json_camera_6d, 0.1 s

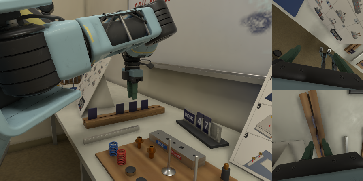R -17 24 879, -1 97 23, 49 20 -85, 29. L -421 -195 969, 0 97 23, 83 13 -55, 110. Base. Camera 322, 0 -97 -23
{"right": {"position": [-0.017, 0.024, 0.879], "rotation": [0.870, -0.108, 0.480, 0.492, 0.201, -0.847], "gripper": 0.029}, "left": {"position": [-0.421, -0.195, 0.969], "rotation": [0.562, -0.189, 0.805, 0.827, 0.126, -0.547], "gripper": 0.110}, "base": [0.000, 0.000, 0.000]}

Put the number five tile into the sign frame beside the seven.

{"right": {"position": [-0.016, 0.028, 0.879], "rotation": [0.870, -0.108, 0.481, 0.493, 0.202, -0.846], "gripper": 0.021}, "left": {"position": [-0.421, -0.195, 0.969], "rotation": [0.562, -0.189, 0.805, 0.827, 0.126, -0.547], "gripper": 0.110}, "base": [0.000, 0.000, 0.000]}
